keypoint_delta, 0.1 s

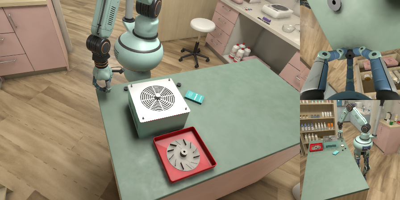R -184 658 667, 0 100 0, -41 0 -91, 19, tips 0 -17 146, 15 8 145, -16 10 146. Base. Camera 1560, 5 74 67, 100 -7 0

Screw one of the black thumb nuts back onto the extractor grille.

R505450495484500488514500510t500510495i486492492m515491492 B500500500
